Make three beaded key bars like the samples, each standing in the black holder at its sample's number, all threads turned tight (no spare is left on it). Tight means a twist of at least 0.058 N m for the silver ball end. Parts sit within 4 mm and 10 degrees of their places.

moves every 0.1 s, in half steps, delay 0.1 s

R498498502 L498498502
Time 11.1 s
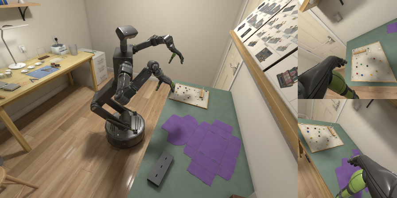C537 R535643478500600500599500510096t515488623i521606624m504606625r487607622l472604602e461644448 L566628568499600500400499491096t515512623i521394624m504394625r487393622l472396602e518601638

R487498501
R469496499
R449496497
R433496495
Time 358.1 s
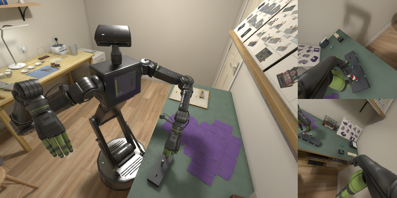C537 R420620339501600500573500432096t515488623i521606624m504606625r487607622l472604602e360632369 L535683372500600500529500596017t515469625i524437625m506437625r490459561l478459555e567620465

L502498502498426500500r500502503e489564506
L504496501498432500500r500500502l500500502e482568498
L504496501498460500500r500500502
L502498502l501502503
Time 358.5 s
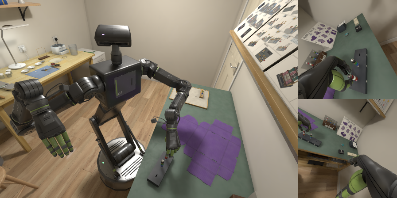C537 R420620339500600500573500432096t515488623i521606624m504606625r487607622l472604602e360632369 L535683372500600500486500599017t515469625i524437625m506437625r490460565l478459557e565632466

hold
Ll500501501
Ll500500501
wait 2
L499500504
hold
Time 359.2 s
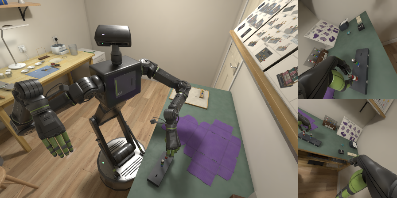C537 R420620339500600500573500432096t515488623i521606624m504606625r487607622l472604602e360632369 L535683372500600500486500599017t515469625i524437625m506437625r490460566l479461560e565632466

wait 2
Lt500494500i500505500m500505500
hold
Lt500494500i500505500m500505500
Lt500496498i499502499m500501499
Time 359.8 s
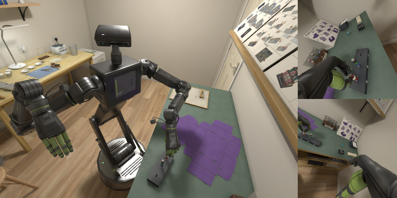C537 R420620339501600500573500432096t515488623i521606624m504606625r487607622l472604602e360632369 L535683372500600500486500599009t515465625i524440626m506442625r490460566l479461560e565632466

Lt502483494i498508497m500506497r500500498l500500498
Lt504473488i497513495m499511494r500500497
Lt504473488i498514494m499512494l501500497
Lt503479491i498514495m499509496r500500497
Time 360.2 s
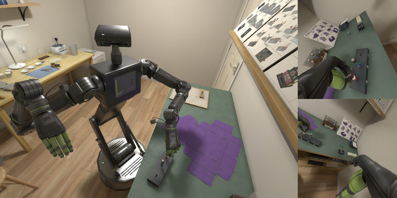C537 R420620339501600500573500432096t515488623i521606624m504606625r487607622l472604602e360632369 L535683372500600500486500599003t515461623i524440626m506445623r490460563l479461558e565632466

L500496502500510500500t502484494i497513495m500504499r500500497l501499497
L498498502502540500500t502486495i496515495m501497502r500500497
L496498501502568500500t502488495m501494503r500500497l500500498
L497498503500580500500t501489496i497512496m501493504r500500497l500500498e505478497
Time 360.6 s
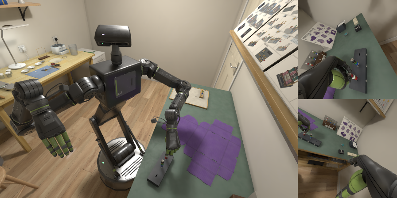C537 R420620339501600500573500432096t515488623i521606624m504606625r487607622l472604602e360632369 L535683372500600501505499600000t515460623i525439626m505451621r491460560l479460555e566629467

L498498502500580500500t501488496l500500498
L498498502500580500500t501488495i497513495r499499498l500499498
L496498501500584502500
L495498503500588502500t500489496l500499499
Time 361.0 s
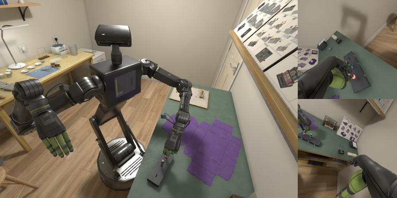C537 R420620339500600500573500432096t515488623i521606624m504606625r487607622l472604602e360632369 L535682371500600500566500575000t516459623i525438626m506450621r490459557l479459552e564629462

L495498503502592500500i497515494r500499499l500499499
L495500505502596500500i496516494
L494500507502596500500
L496498509502584500500t501489496i497513496m501492504r500498499
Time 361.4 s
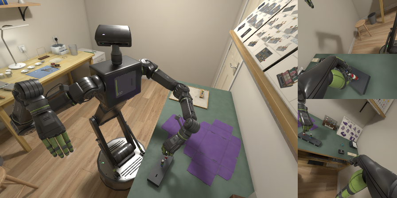C537 R420620339500600500573500432096t515488623i521606624m504606625r487607622l472604602e360632369 L535683371500600500597500526000t515459623i525438626m505450621r490459556l478458551e554629446

L496498509502548500500
Li497514495m501491505
Lt500490496m501490504
Lt500491496i497513495
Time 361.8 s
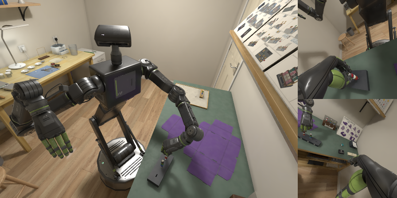C537 R420620339500600500573500432096t515488623i521606624m504606625r487607622l472604602e360632369 L535682371500600499600500497000t515459623i525438626m505450622r490457556l478458551e549627440

Lt500494498i498508498m501494503
Lt500499500i500501500m500499501
Lt500502500i500498500m500498500
Lt500503500i500496500m500495501
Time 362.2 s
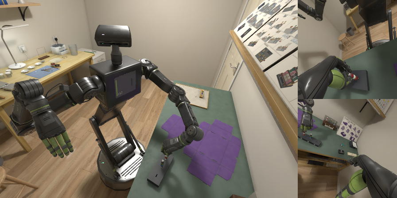C537 R420620339500600500573500432096t515488623i521606624m504606625r487607622l472604602e360632369 L535682371500600499600500497002t515462624i525438626m505451621r490457556l478458551e549627440

Lt500505500i500495500m500490502r500501501l500501501
Lt500506500i499498499m501486504r500501502l500500503
Lt500506500i499502499m501485505r500502506l500501504
Lm501493503r500501504l501503504
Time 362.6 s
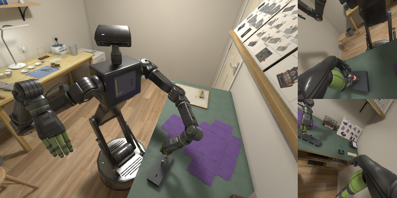C537 R420620339501600500573500432096t515488623i521606624m504606625r487607622l472604602e360632369 L534682371500600500600500497016t515468624i524434626m506440624r490458557l478459553e549627440

L501500504500484500500t500501501m500499501l501502504
L500500502500446500500r500502503l501501504e546510553
L501498504500412500500r500502503
L501496506498398500500r500501503
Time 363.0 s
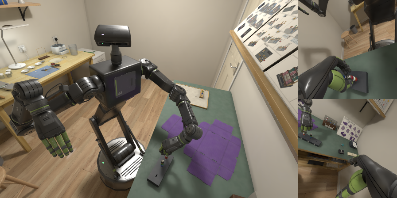C537 R420620339501600500573500432096t515488623i521606624m504606625r487607622l472604602e360632369 L534683371500600501595499531018t515470625i524436625m506436625r490461563l479461559e557629450

L499496504498398500500l500500501e551500583
L498496502498406502500r500499501
L498496500498414502500r500499501
L498498502498418502500r500499501e513504532
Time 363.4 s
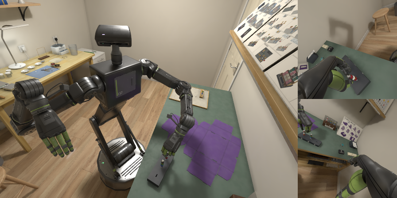C537 R420620339501600500573500432096t515488623i521606624m504606625r487607622l472604602e360632369 L535683372500600501553499585018t515470625i524436625m506436625r490460565l479461560e565628464

L500496502498420502500e499538524
L502496502498420500500e483566513
L503498503498408500500e470572495
L502498502498398500500
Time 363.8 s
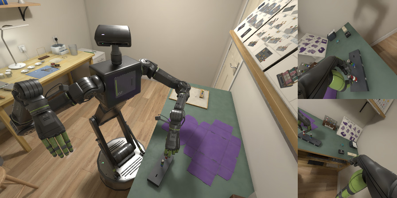C537 R420620339500600500573500432096t515488623i521606624m504606625r487607622l472604602e360632369 L534683372500600500494500600018t515470625i524436625m506436625r490460566l479461560e563639467

L502496502498424500500
L502496500500464500500
hold
hold
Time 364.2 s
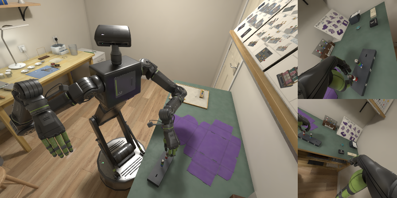C537 R420620339501600500573500432096t515488623i521606624m504606625r487607622l472604602e360632369 L535682371499600500461500592018t515470625i524436625m506436625r490460566l479461560e559643464

Lt500497500i500502500m500502500
L499498504t500494500i500505500m500505500
Lm500505500
Lt500495500i500505500m500505500
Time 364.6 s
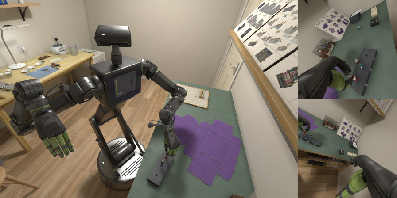C537 R420620339500600500573500432096t515488623i521606624m504606625r487607622l472604602e360632369 L535682372499600500461500592010t515465625i524440625m506441625r490460566l479461560e560643464

Lt501491497i499504499m500503498l500500499
Lt502480492i498508497m500508496r500500497l500500498
Lt503476489i498511495m500510494l501500497
Lt502480492m500509496r500500497
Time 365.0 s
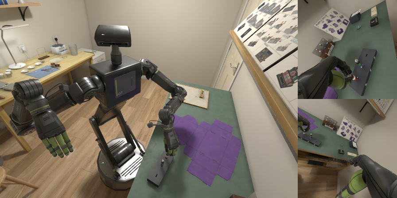C537 R420620339501600500573500432096t515488623i521606624m504606625r487607622l472604602e360632369 L535682372499600500461500592004t515461624i524441625m506442625r490460563l479461558e559642464

Lt502480492i497512495m499511495r500500497l501499497
L499498504500514500500
L499500504500532498500t502479491r500500497l500500498
L501500504500542498500r499500497l500500498
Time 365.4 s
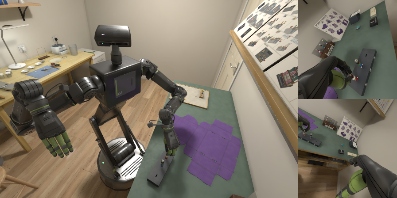C537 R420620339501600500573500432096t515488623i521606624m504606625r487607622l472604602e360632369 L534682372500600500471500596004t516461624i523441625m506443624r491460560l479460555e561642465

L502500502500544500500
L502500502500546502500i498513496m500509496r500499498l500499498
L500500502500546500500
L500500502500544500500t499480491m500507496
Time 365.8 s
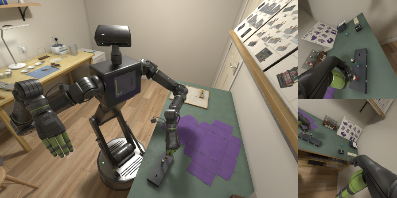C537 R420620339501600500573500432096t515488623i521606624m504606625r487607622l472604602e360632369 L535682372500600500500500600004t518461624i523440626m506444624r490459558l479460552e563639468

L499500504500546500500t498482493m500506497r499499499l500499499
L499500504502546500500t497484494i498513495
L499502504502546500500t496485494m500504498r500499499l500499499
L497502503500546500500t496486494i498512495r500498499
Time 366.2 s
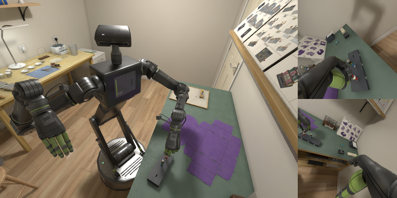C537 R420620339500600500573500432096t515488623i521606624m504606625r487607622l472604602e360632369 L535682372500600500536500593003t518461624i524440626m506446624r490458556l478458551e564637467

L497502503500546500500t495486495m500503499
L497502503502546500500i498513495
L497502503502546500500t495484494i498514495m500503498
L497502505500546500500
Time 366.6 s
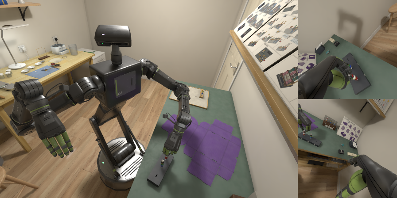C537 R420620339500600500573500432096t515488623i521606624m504606625r487607622l472604602e360632369 L535682371500600500565500576002t516461624i524440625m505447624r490457556l478458551e562636463

L497502505500546500500t498485494i498513495m500501499
L497502503502546500500t500487495
L497502505502548500500t501488496m501499501
L497502505502546500500t502489496i497512496
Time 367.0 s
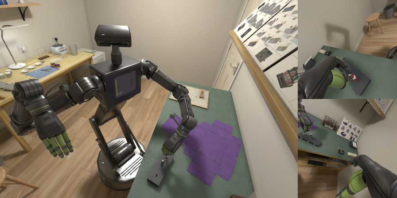C537 R420620339500600500573500432096t515488623i521606624m504606625r487607622l472604602e360632369 L535682371499600500584501555000t512459623i525441625m505448623r490457556l478458551e558636456

L497502505502546498500t503489496
L496502507502546498500t503490496i497509497m500497501
L496502507502548498500t502491497m500495502
L496502507502548500500i498511497
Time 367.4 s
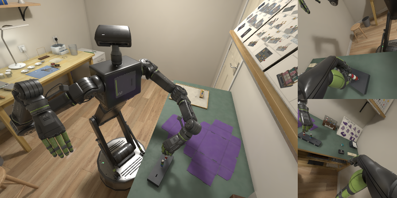C537 R420620339500600500573500432096t515488623i521606624m504606625r487607622l472604602e360632369 L535682371500600499597501524001t514460623i524439626m506449622r490457556l478458551e553633447

L496502507502546500500t501490496i498514495
L496502509502534498500t501489496
Lt501488496
Lt501487496
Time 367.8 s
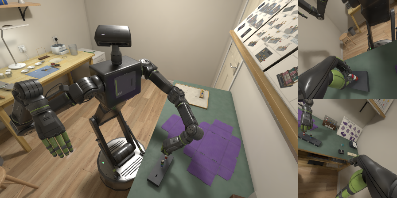C537 R420620339501600500573500432096t515488623i521606624m504606625r487607622l472604602e360632369 L534682371499600499600501497001t514461624i525441625m505449622r490457556l478458551e548630440

Lm501495504
Lt501488496i497511496m501495503
Lt500495498i499505498m500498501
L498504508t500501500i500499500m500499500
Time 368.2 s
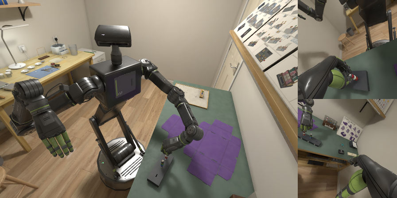C537 R420620339500600500573500432096t515488623i521606624m504606625r487607622l472604602e360632369 L534682371500600499600500497001t514461624i525441625m506449622r490457556l478458551e548630440

Lt500502500i500497500m500497500
Lt500504500i500495500m500494501
Lt501506500i500495500m500490502r500501502l500501501
Lt501506500i499498500m501487504r500502506l501502505
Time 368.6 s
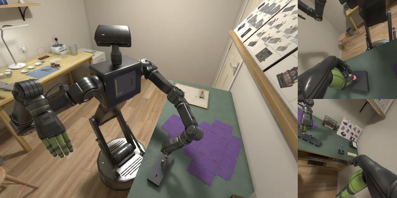C537 R420620339501600500573500432096t515488623i521606624m504606625r487607622l472604602e360632369 L534682371500600500600500497009t514466624i525437625m505446622r490457556l478458551e548630440

Lt501505500m501490503r500501504l500501504
L499498504500498500500t500502500i499501500m501496502r500503504l501502504
L500498502500468500500t500499500r500502504l501502503e526508530
L502500502500426498500t500499500m500501500l501501503
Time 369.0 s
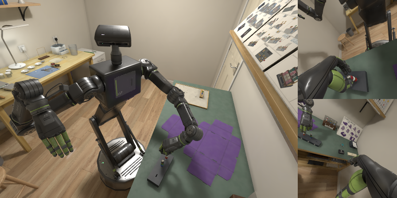C537 R420620339501600500573500432096t515488623i521606624m504606625r487607622l472604602e360632369 L534683372500600500600500500020t515471624i524436625m506435625r490460562l479461556e550631443

L503500505498400500500m500501500
L501498504498394502500r500500502
L499496504498398502500l500500501e542510579
L498496502498404502500r500499501
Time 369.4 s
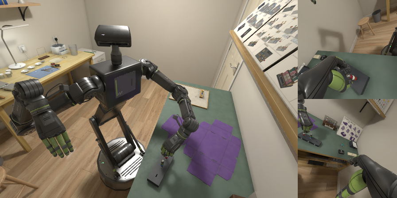C537 R420620339500600500573500432096t515488623i521606624m504606625r487607622l472604602e360632369 L535683372500600501570499571018t515470624i524437625m506437625r490461565l479461559e561636461

L498496502498406500500e510528547
L498498502498406500500e481568529
L500498502498402500500e457588509
L502498502498396500500
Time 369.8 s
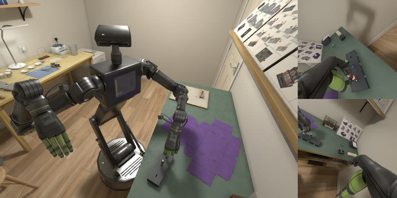C537 R420620339501600500573500432096t515488623i521606624m504606625r487607622l472604602e360632369 L534683372500600501518499598018t515470624i524437625m506437625r490460566l479461559e559647468

L503498503498398500500
L502496500498432500500
hold
hold
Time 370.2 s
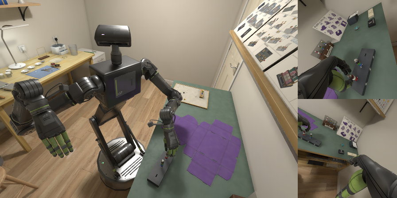C537 R420620339501600500573500432096t515488623i521606624m504606625r487607622l472604602e360632369 L534683371500600499461500592018t515470624i524437625m506437625r490460566l479461559e553653465

hold
L501498504500500500500t500496500i500504500m500505500
hold
Lt500496500i500505500m500506500
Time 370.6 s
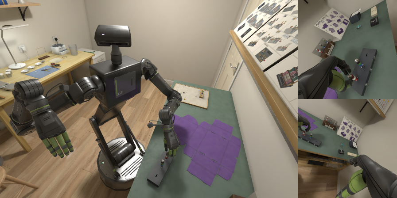C537 R420620339500600500573500432096t515488623i521606624m504606625r487607622l472604602e360632369 L535683372500600500461500592014t515468624i524439625m506439626r490460566l479461559e553653465

Lt500496500i500505500
Lt501494498i499503499m500503498
Lt502481492i498508496m499508495r500500498l500499498
Lt504471487i497514494m499513493r500500497l501500497
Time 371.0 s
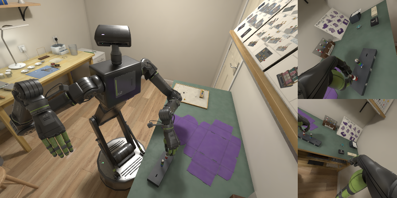C537 R420620339501600500573500432096t515488623i521606624m504606625r487607622l472604602e360632369 L535683372500600500461500592007t515465624i524441625m506444625r490460566l479461559e553653465

Lt504474488m499511495r500500497l501499497
L500498502500504500500t503480492m500505498r500500497l501499497
L498500502500518500500t504482492i496518493m500502499r500500497
L498500500500534500500t504480492i496520492m500504499r500500497l500500498
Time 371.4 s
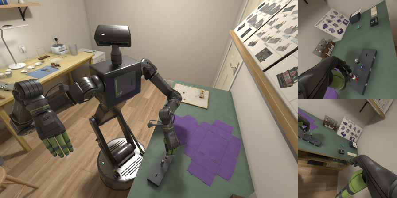C537 R420620339501600500573500432096t515488623i521606624m504606625r487607622l472604602e360632369 L534682372500600500463500593000t514459622i524439626m506453620r490460562l479460555e554652465

L498500502500544500500m500504498r500500497l500500498
L498502502500546500500t503482492i497518493m500502499l500500498
L497502503502546500500t502485494i498515495m500499500r500499498l500499498
L499502504502546500500t501489496i498513496m500497502r500499498
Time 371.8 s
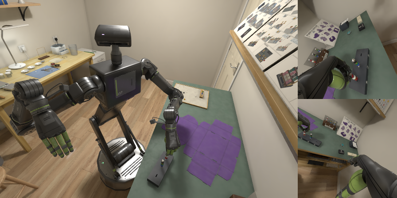C537 R420620339500600500573500432096t515488623i521606624m504606625r487607622l472604602e360632369 L534682372500600500497500600000t516459622i524439626m506455619r490459558l479460552e557649467

L500502502500546500500t501492497i498512496m500496503l500499499
L500502502500546500500t500494498i498511496m500495503r499499499l500499499
L500502502500546500500t499495499i498509497m501493504
L500502502502546500500t499496499i498510497r500499499
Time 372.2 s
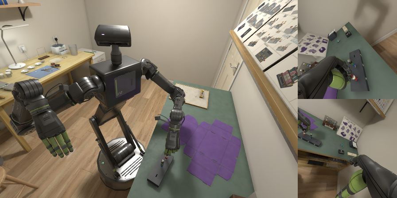C537 R420620339501600500573500432096t515488623i521606624m504606625r487607622l472604602e360632369 L534682372500600500526500596000t516459623i525442625m505456619r490458557l478458551e559646467

L500502502502546500500t500493498i498507498m501494504r500498499
L500502502500546500500
L500504502500546500500t499495498m501493504
L499504504500546500500t499497499i499506498
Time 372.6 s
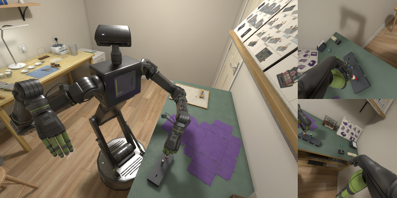C537 R420620339501600500573500432096t515488623i521606624m504606625r487607622l472604602e360632369 L535682372500600500556500583000t517458623i524442625m505456619r490457556l478458551e558644464

L499504504502546500500t498499500i499504499m501492505r500500501l500500501
L498504502502548500500r500501501
L498504502502548500500t498500500r500501502l501501502
L497504503502546500500t498500500m501491506r500501502l501501502
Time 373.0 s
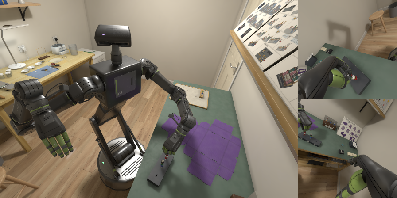C537 R420620339501600500573500432096t515488623i521606624m504606625r487607622l472604602e360632369 L535682372500600500583500556000t517459623i524444625m505457619r490458557l478459552e556641457

L497504503502546500500t498501500i500502500r500501503l501501502
L497504503500546500500t498502501i500501500r500501503l500501502
L497506503500546500500m501488506r500501503l500501503
L497506503502546500500
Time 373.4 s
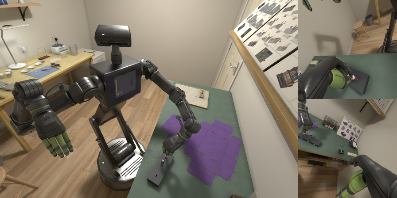C537 R420620339500600500573500432096t515488623i521606624m504606625r487607622l472604602e360632369 L535682372500600499595500530000t517460624i524445625m505457619r490459560l478460554e552638449

L497506503502548500500r500500502l501500502
L497504503502544500500t498503500i500499500m501485507r500501504l501501504
L497504503502528498500m501483508l500501503
Lm501481509r500500502l500500502
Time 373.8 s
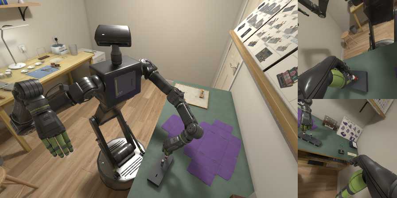C537 R420620339500600500573500432096t515488623i521606624m504606625r487607622l472604602e360632369 L535682372499600500600501499000t517461624i524444626m505455619r490460564l479461559e546633440

L495506505i499501500m501479510r500500501
Lm502477510
Lt499506501i499495500m501468509
Lt499509500i500490499m501462508
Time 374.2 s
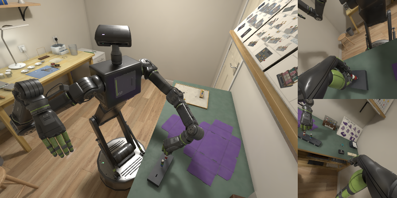C537 R420620339500600500573500432096t515488623i521606624m504606625r487607622l472604602e360632369 L536682372500600500600500497002t515464624i524441626m506452620r490460566l479461560e546632440

Li499490498m501459507
Li500493499m501458508
Lm501460508
Li500499500
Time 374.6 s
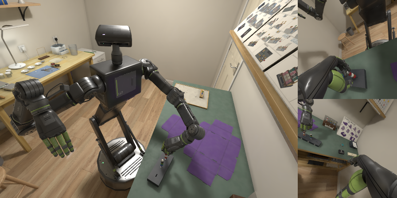C537 R420620339500600500573500432096t515488623i521606624m504606625r487607622l472604602e360632369 L537681372500600500600500498020t515471624i524430625m506442620r490460566l479461560e547632440

Li500501500m501462508
Lm501462509
L484508500i499503501m501461509
L484492500i499504501
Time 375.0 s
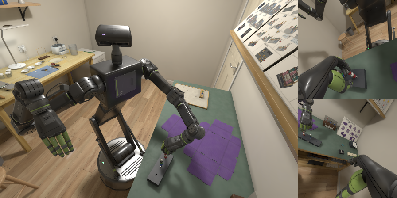C537 R420620339500600500573500432096t515488623i521606624m504606625r487607622l472604602e360632369 L537681372500600500600500498022t515472624i524430625m506440621r490460566l479461560e547632440

L484474500i499505500
L484456500i499506499
L495446503i500502499m500507499
L503450505m500527497
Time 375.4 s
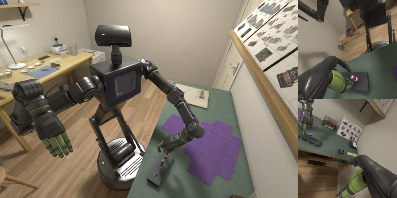C537 R419620338501600500573500431096t515488623i521606624m504606625r487607622l472604602e360632369 L534673371500600501600500497035t515472624i523435625m507407629r490460566l479461560e548629440

L503466505m499526496
L501482504m499515497
Li500499501
hold
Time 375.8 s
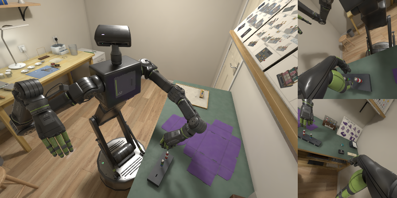C537 R420620339500600500573500432096t515488623i521606624m504606625r487607622l472604602e360632369 L535668372500600501600500497022t515472624i523435625m506434625r490460566l479461560e548627440

L499498504
hold
B500501500
B496509500
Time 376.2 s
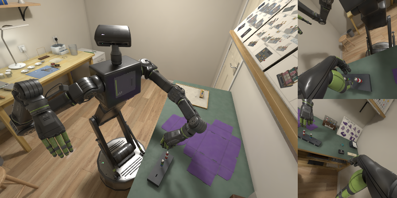C537 R420620339501600500573500432096t515488623i521606624m504606625r487607622l472604602e360632369 L535668372500600501600500497022t515471624i523434626m506434625r490460566l479461560e548627440

B490523500
B483536500
B480543500
B481542500
